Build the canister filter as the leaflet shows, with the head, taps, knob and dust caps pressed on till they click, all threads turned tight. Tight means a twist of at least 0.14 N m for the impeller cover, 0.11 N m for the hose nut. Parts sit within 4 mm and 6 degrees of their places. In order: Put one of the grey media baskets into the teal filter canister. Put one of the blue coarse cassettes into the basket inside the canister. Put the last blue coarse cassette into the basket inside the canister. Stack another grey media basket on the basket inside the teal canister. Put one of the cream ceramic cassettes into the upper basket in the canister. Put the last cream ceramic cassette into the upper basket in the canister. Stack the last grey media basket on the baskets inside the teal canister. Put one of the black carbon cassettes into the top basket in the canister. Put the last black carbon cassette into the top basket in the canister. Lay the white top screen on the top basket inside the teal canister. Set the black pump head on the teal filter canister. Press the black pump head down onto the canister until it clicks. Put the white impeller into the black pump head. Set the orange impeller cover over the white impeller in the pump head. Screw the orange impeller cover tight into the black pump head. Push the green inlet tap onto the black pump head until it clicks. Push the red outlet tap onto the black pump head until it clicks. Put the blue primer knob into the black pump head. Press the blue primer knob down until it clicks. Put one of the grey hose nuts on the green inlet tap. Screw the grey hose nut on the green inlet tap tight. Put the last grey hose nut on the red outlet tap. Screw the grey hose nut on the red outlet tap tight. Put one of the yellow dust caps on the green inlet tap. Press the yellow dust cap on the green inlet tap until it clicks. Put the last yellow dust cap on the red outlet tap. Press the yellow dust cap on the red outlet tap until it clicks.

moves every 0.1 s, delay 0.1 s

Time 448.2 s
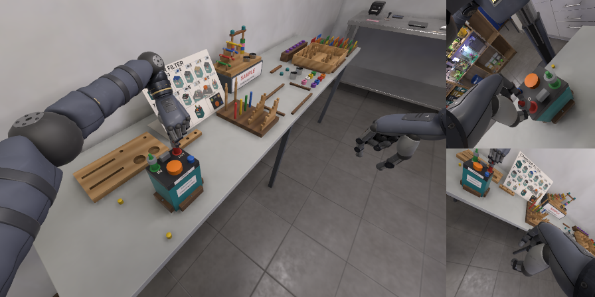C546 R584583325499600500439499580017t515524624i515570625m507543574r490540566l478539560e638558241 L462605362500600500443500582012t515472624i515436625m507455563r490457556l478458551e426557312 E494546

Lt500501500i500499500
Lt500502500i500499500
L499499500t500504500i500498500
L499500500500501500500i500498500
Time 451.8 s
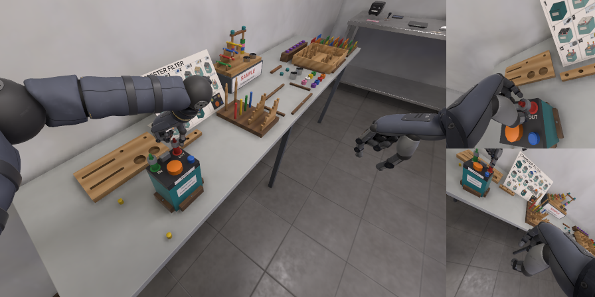C546 R584583325500600500439499580017t515524624i515570625m507543574r490540566l478539560e639558241 L462605362500600501595500469019t515477625i515429626m506457574r490460566l479461560e421541310 E494546

hold
hold
hold
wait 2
Lt500493500i500506500
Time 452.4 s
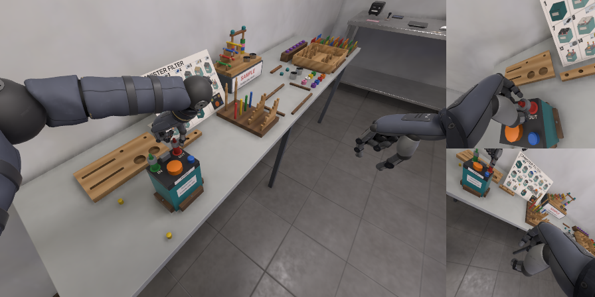C546 R584583325500600500439499580017t515524624i515570625m507543574r490540566l478539560e639558241 L462605362500600500595500469019t515477625i515429626m506457574r490460566l479461560e421541310 E494546

hold
Lt500493500i500506500
Lt500499499i500506500
Lt500495499i500504499
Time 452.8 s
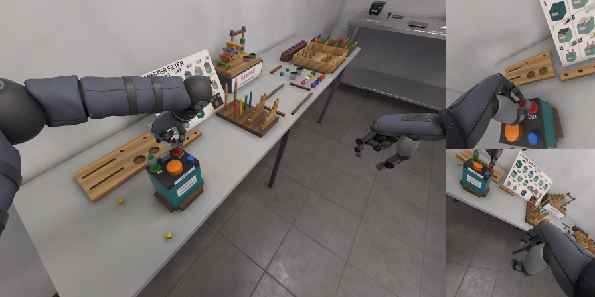C546 R584583325499600500439499580017t515524624i515570625m507543574r490540566l478539560e638558241 L462605362500600500595500469013t515474625i515434626m506457574r490460566l479461560e421541310 E494546

L499501500t501490497i501508497m500500499r500500498l500500499
Lt502484496i502512496m500500497r500500497l501500497
Lt502483495i502512496
L500500500500505500500t501484496m500500497r500500497l501499497
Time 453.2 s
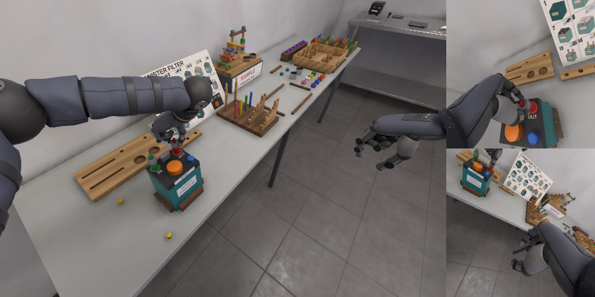C546 R584583325500600500439499580017t515524624i515570625m507543574r490540566l478539560e638558241 L462606362500600500595500469011t515473625i515436625m506457572r490460564l479461557e421541310 E494546

L500500500500514500500m500500497r500500497l501500497
L499500500499526500500i502513496m500500497e481492492
L499500500499539500500m500500497r500500497l500500498
L499500500500547500500e463493483
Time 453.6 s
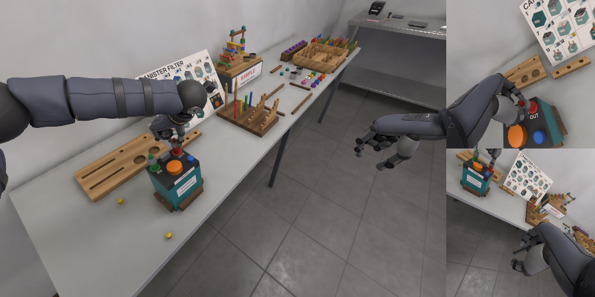C546 R584583325499600500439499580017t515524624i515570625m507543574r490540566l478539560e638558241 L462605362500600499577500436011t516472625i515436625m506457568r490460561l479461555e413539307 E494546

L500500500500550499500m500500497r500499497l500500498
L500500500500551499500e459499477
L500500500500551499500m500500497r500499498l500499498
L500500499500549499500
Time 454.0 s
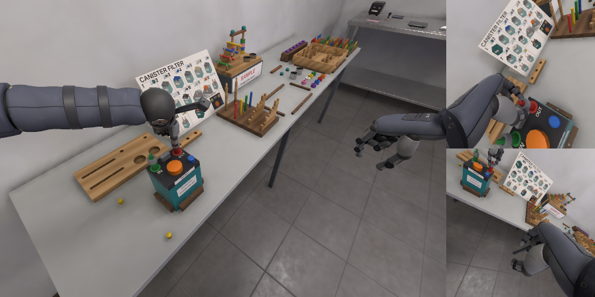C546 R584583325500600500439499580017t515524624i515570625m507543574r490540566l478539560e639558241 L462606362500600499512499401010t516472625i515436625m507456565r490459558l479461552e397538297 E494546

L500500499500545499500e475502481
L500500500501542499500t499487496m500499498r500499499l500499499e485498487
L500500500501539499500
L500500500500536499500
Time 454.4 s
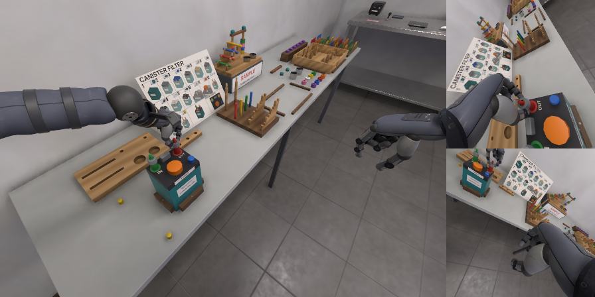C546 R584583325500600500439499580017t515524624i515570625m507543574r490540566l478539560e639558241 L462606362499600500450500413010t516471624i515435625m507456563r490458557l478459551e389540291 E494546

L500500500500535500500i502514496m500499500r499499499l500499500
L500500500500535500500e501514503
L500500500500535500500
L501500500500537500500
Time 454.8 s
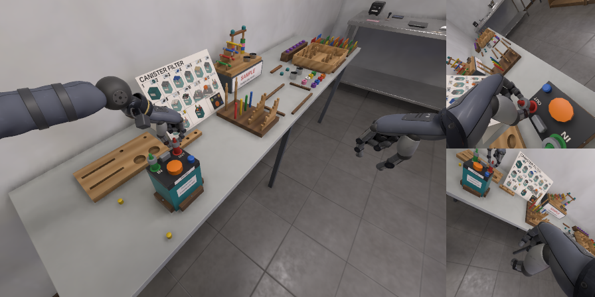C546 R584583325500600500439499580017t515524624i515570625m507543574r490540566l478539560e639558241 L462605362499600500414499450011t516471624i515435625m507455563r490458556l478458551e390546293 E494546

L500500500500543500500
L500500500500548500500e529516523
L500500499500550500500
L500500499500551500500t498488497i502515496r500499500
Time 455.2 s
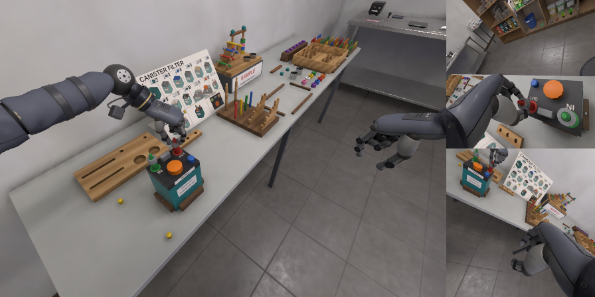C546 R584583325500600500439499580017t515524624i515570625m507543574r490540566l478539560e639558241 L462606362500600500401500516011t516471624i515435625m507455563r490458556l478458551e401554301 E494546

L500500499500551500500e552503526
L500500499500549500500
L500500499500539501500
L500500500500527501500
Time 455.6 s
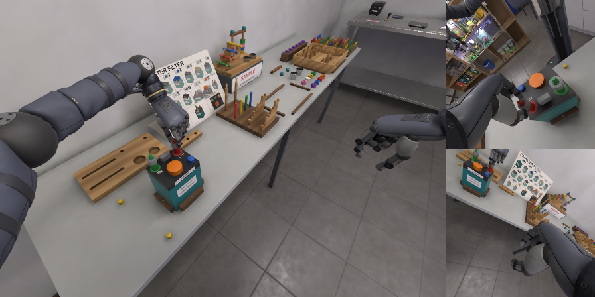C546 R584583325500600500439500580017t515524624i515570625m507543574r490540566l478539560e638558241 L462606362501600500434501575011t515472625i515436625m507455563r490457556l478458551e422555311 E494546

L499500500501514501500
Lt499485496i502512496
hold
hold
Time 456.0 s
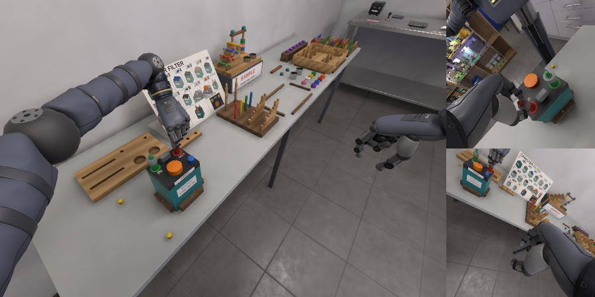C546 R584583325500600500439499580017t515524624i515570625m507543574r490540566l478539560e639558241 L462606362501600500444500583011t514472625i515436625m507455563r490457556l478458551e426555312 E494546

L500500500500500501500
Lt500487496
Lt500494499i501506499
Lt500501500i500499500
L500499500500496500500t500502500i500498500
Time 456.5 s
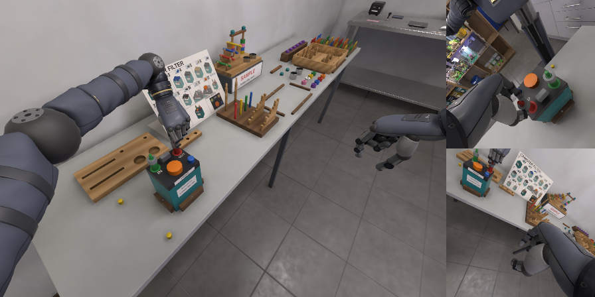C546 R584583325500600500439499580017t515524624i515570625m507543574r490540566l478539560e639558241 L462606362500600500444500583012t514472625i515435625m507455563r490457556l478458551e426555312 E494546

L500500500500490500500t500503500i500497500
L500500500500477500500t500503500i500497500e472498493
L499500500500461500500t500504500i500496500m500501503r500501502l500501502
L498500500500451500500t501502500m500501506r500503504
